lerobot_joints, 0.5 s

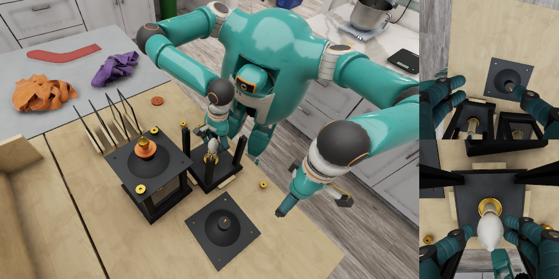R joints 102 35 -76 96 -83 88 10, 420 8 144, 0 0 -100, -31 -95 0, 40, tips 0 -29 145, 12 28 146, -12 28 147. L joints 108 65 -81 75 -73 98 22, 537 280 267, 0 0 -100, 98 -20 0, 64, tips 0 42 146, 12 -40 147, -12 -40 147. Torso joints 479. Base. Camera 827 197 770, -53 -27 -80, -53 85 7
{"right_j1.pos": 101.8, "right_j2.pos": 35.2, "right_j3.pos": -75.7, "right_j4.pos": 96.4, "right_j5.pos": -83.0, "right_j6.pos": 87.9, "right_j7.pos": 10.5, "right_grip.pos": 32, "right_thumb_x.pos": 0.0, "right_thumb_y.pos": -29.1, "right_thumb_z.pos": 145.4, "right_index_x.pos": 11.5, "right_index_y.pos": 27.7, "right_index_z.pos": 146.4, "right_middle_x.pos": -11.5, "right_middle_y.pos": 27.7, "right_middle_z.pos": 146.6, "left_j1.pos": 108.3, "left_j2.pos": 64.8, "left_j3.pos": -80.7, "left_j4.pos": 74.7, "left_j5.pos": -73.4, "left_j6.pos": 98.3, "left_j7.pos": 22.1, "left_grip.pos": 51, "left_thumb_x.pos": 0.0, "left_thumb_y.pos": 41.7, "left_thumb_z.pos": 145.7, "left_index_x.pos": 11.5, "left_index_y.pos": -39.8, "left_index_z.pos": 146.8, "left_middle_x.pos": -11.5, "left_middle_y.pos": -39.8, "left_middle_z.pos": 146.8, "t1.pos": 478.9, "forward.pos": 0.0, "left.pos": 0.0, "turn_left.pos": 0.0}

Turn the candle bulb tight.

{"right_j1.pos": 101.8, "right_j2.pos": 35.4, "right_j3.pos": -75.8, "right_j4.pos": 96.3, "right_j5.pos": -83.0, "right_j6.pos": 87.7, "right_j7.pos": 12.7, "right_grip.pos": 11, "right_thumb_x.pos": 0.0, "right_thumb_y.pos": -19.5, "right_thumb_z.pos": 143.2, "right_index_x.pos": 11.5, "right_index_y.pos": 20.2, "right_index_z.pos": 145.0, "right_middle_x.pos": -11.5, "right_middle_y.pos": 20.0, "right_middle_z.pos": 145.4, "left_j1.pos": 108.3, "left_j2.pos": 64.8, "left_j3.pos": -80.7, "left_j4.pos": 74.7, "left_j5.pos": -73.4, "left_j6.pos": 98.3, "left_j7.pos": 22.1, "left_grip.pos": 51, "left_thumb_x.pos": 0.0, "left_thumb_y.pos": 41.4, "left_thumb_z.pos": 145.7, "left_index_x.pos": 11.5, "left_index_y.pos": -40.0, "left_index_z.pos": 146.9, "left_middle_x.pos": -11.5, "left_middle_y.pos": -40.0, "left_middle_z.pos": 146.9, "t1.pos": 478.9, "forward.pos": 0.0, "left.pos": 0.0, "turn_left.pos": 0.0}
